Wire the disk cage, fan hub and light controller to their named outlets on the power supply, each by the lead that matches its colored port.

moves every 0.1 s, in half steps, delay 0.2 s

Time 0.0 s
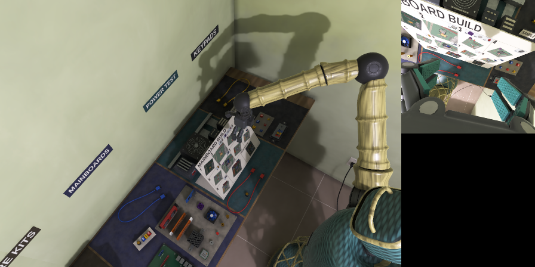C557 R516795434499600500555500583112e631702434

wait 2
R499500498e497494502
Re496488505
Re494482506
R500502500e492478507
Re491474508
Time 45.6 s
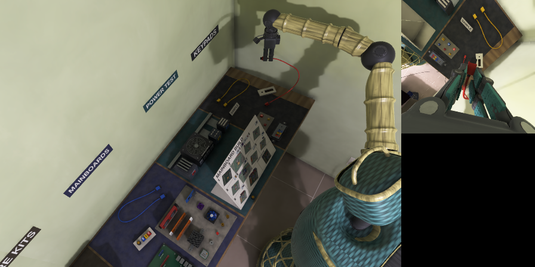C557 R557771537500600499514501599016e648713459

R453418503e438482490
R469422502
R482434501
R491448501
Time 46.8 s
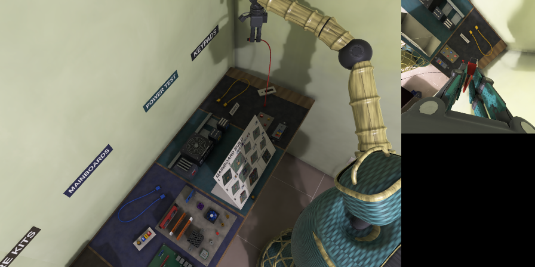C557 R541740538500600500514500599016e624703455

hold
hold
hold
R501496497
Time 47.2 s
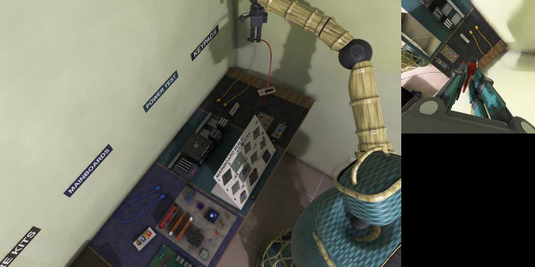C557 R541740538500600500514500599016e624704455

R499486498
R499470498
R497450495
R492434491e472486489
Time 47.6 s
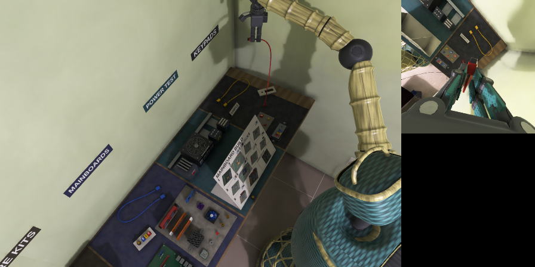C557 R541739538500600500514500599016e624703454

R486424485502502499500e465484484
R483422480502506499500e461480481
R478426471499506498500
R475434466499506498500
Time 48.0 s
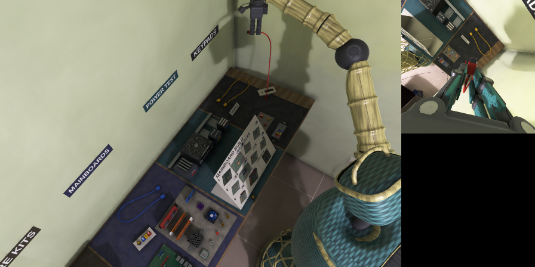C557 R540726537500600500514500599016e619700452

R466454459502508499500
R463474454502510499500
R462490448500512500500
R456496442498512501500
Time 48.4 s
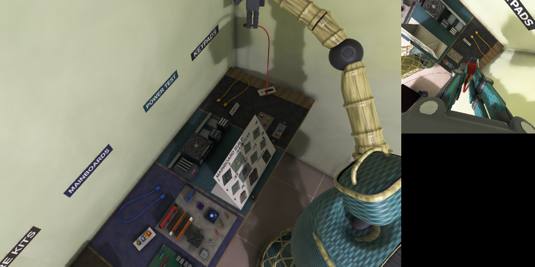C557 R533711528500600500521499598016e611693446

R449500435498514501500e502484487
R443500427500516500500e499484487
R438498420500516500500
R435496415498516501500
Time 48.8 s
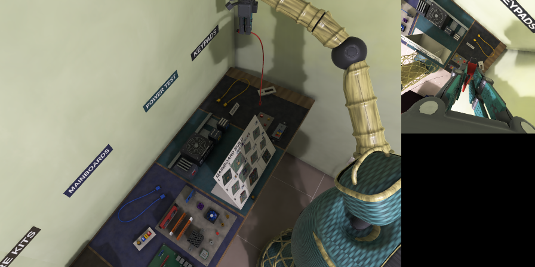C557 R523711515500600500531500595016e611689443

R433498412498518501500
R431498411500520500500e477480477
R431500411500520500500
R431500411498518501500
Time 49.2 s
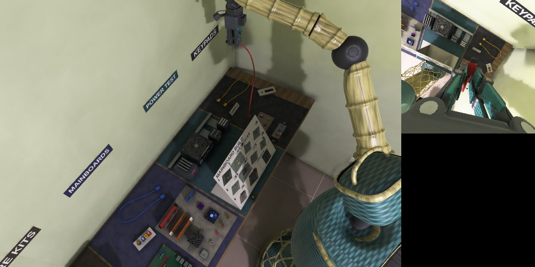C557 R510711499500600500542500591016e609685438

R431498411498518501500
R431498411500520500500e458484469
R431500411500520500500e457488470
R431500411500518500500e453488465
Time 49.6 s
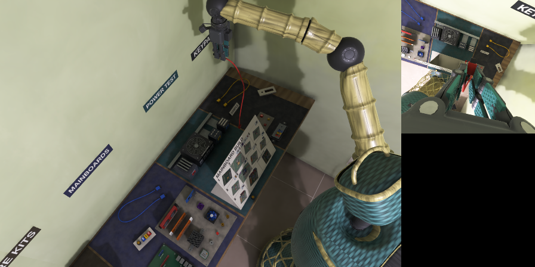C557 R493711477500600500556500583016e599679430

R431500411498518501500
R431498411500520500500
R432498413500518500500
R434498416500518500500e449494461
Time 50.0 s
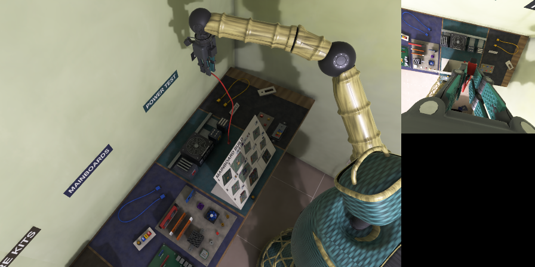C557 R479711460500600500566500575016e591677424

R439500422500518500500e452500466
R445502428498516501500
R449500435498514501500
R454498439500512500500
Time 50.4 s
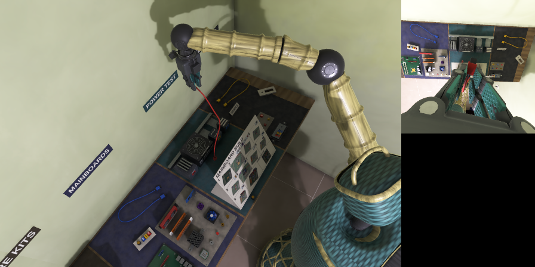C557 R463711440501600500577499563016e577675412

R458506446500510500500
R462518453500510500500
R470538462500508500500e480508491
R475556466500508500500e489510502
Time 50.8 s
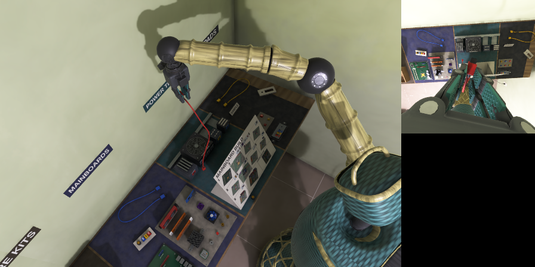C557 R454711428501600500582499557016e570675406

R479570473498506501500e493510504
R484578477498504501500e497510507
R490576483e499510510
R494568490500502500500e500508512
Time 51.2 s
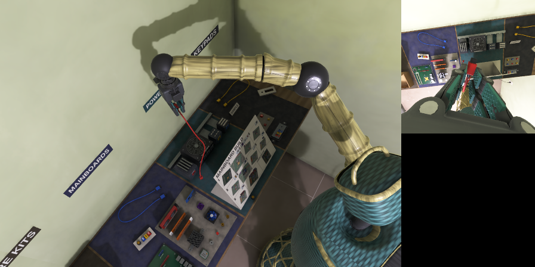C557 R447725420501600500586499551016e566678405

R498552497e500508512
R500532500
R502514499
hold
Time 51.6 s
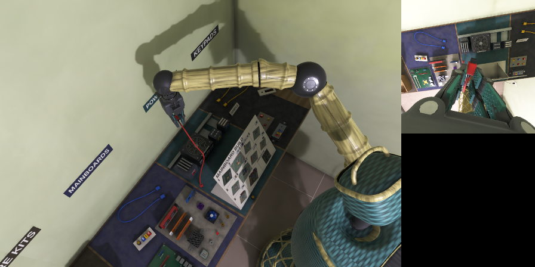C557 R446739418501600500586499550016e565680407

hold
R500500500
hold
hold
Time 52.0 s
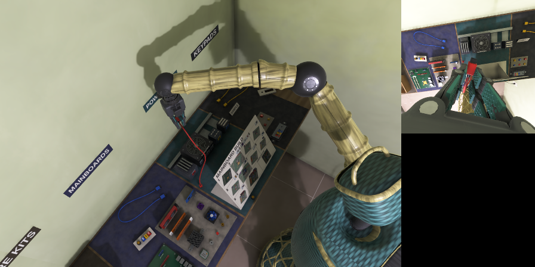C557 R446740418501600500586500550016e565679407

hold
hold
R500500500
hold
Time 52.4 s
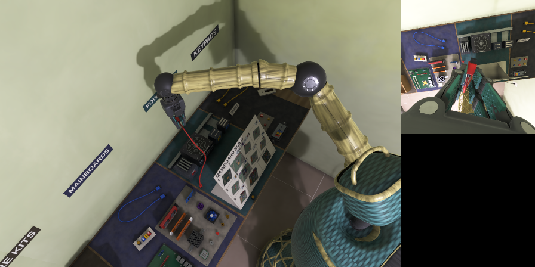C557 R446740418501600500586500550016e565680407

hold
hold
R503520501
R507542503500498500500
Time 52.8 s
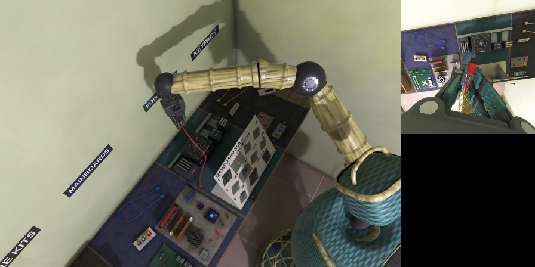C557 R446740418501600500586500550016e565680407

R514564508500494500500
R522580513498492501500e518514534
R528592516498490501500e520518542
R531594521500488500500e520520542
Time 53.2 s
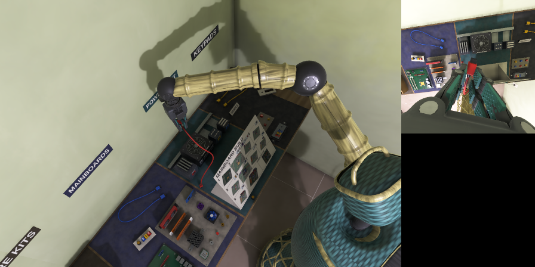C557 R448749419501600500585499552016e567680409

R531594521500488500500e519520540
R533596520500488500500e516524539
R533594520500488500500e515524537
R534596522500488500500e513528537
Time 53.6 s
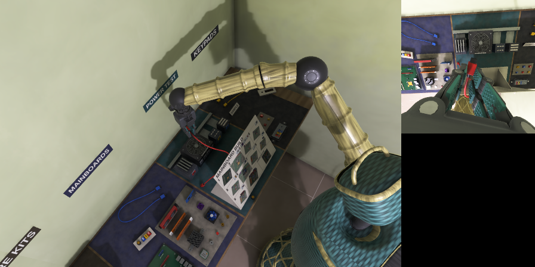C557 R455772424500600500580500560016e571686421

R533596520500488500500e510530536
R533594520500488500500e509532534
R533594520500486500500e508532533
R533596520500488500500e506534534
